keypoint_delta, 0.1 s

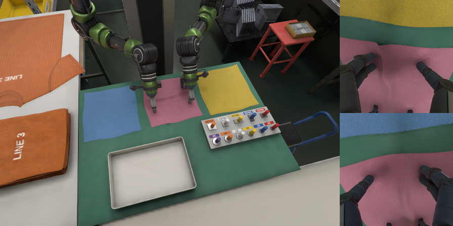R -80 691 425, 0 100 0, -18 0 98, 90, tips 0 -54 146, 12 53 146, -12 53 146. L 86 690 468, 0 100 0, 22 0 -98, 80, tips 0 49 146, 12 -48 146, -12 -48 147. Base. Camera 707, 0 89 46, 100 0 0

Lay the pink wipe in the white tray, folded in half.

R500505501500500500500500500t500500500i500500500m500500500 L500505501500500500500500500t500500500i500501500m500500500 B500500500
